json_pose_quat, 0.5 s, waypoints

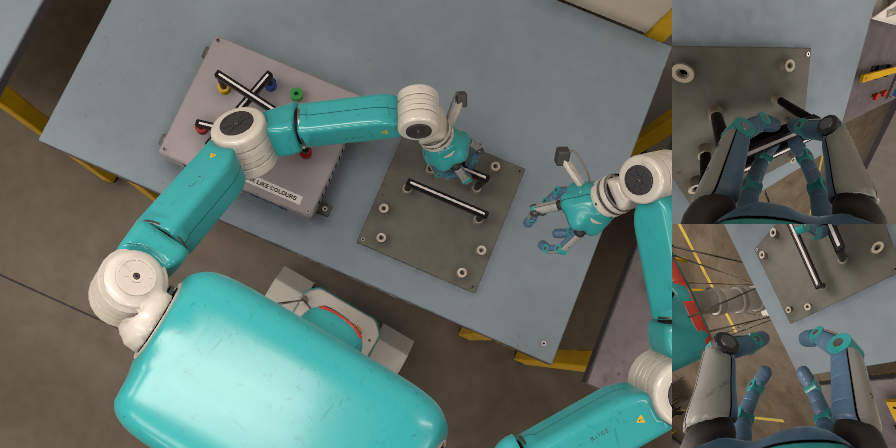R 457 -218 239, -39 29 -87, 26 -88 -41, 45, tips 0 -29 123, 29 0 123, 0 29 123, -28 0 123. L 520 -64 98, 5 -53 -84, 77 -51 37, 15, tips 0 14 121, 14 0 122, 0 -14 123, -15 0 122. Base. Camera 129 -12 1364, 14 8 -99, 50 -86 1
{"right": {"position": [0.457, -0.218, 0.239], "rotation": [0.185, -0.953, -0.167, 0.172], "gripper": 0.045, "thumb": [0.000, -0.029, 0.123], "index": [0.029, 0.000, 0.123], "middle": [0.000, 0.029, 0.123], "ring": [-0.028, 0.000, 0.123]}, "left": {"position": [0.520, -0.064, 0.098], "rotation": [0.262, 0.864, 0.418, -0.097], "gripper": 0.015, "thumb": [0.000, 0.014, 0.121], "index": [0.014, 0.000, 0.122], "middle": [0.000, -0.014, 0.123], "ring": [-0.015, 0.000, 0.122]}, "base": [0.000, 0.000, 0.000]}

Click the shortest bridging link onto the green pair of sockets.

{"right": {"rotation": [0.186, -0.953, -0.170, 0.170], "thumb": [0.000, -0.030, 0.123], "index": [0.030, 0.000, 0.123], "middle": [0.000, 0.030, 0.123], "ring": [-0.029, 0.000, 0.123]}, "left": {"position": [0.520, -0.048, 0.135], "rotation": [0.264, 0.865, 0.415, -0.096], "gripper": 0.001, "thumb": [0.000, -0.013, 0.100], "index": [-0.025, 0.000, 0.085], "middle": [0.000, 0.027, 0.085], "ring": [0.024, 0.000, 0.086]}, "base": [0.001, 0.000, -0.001]}
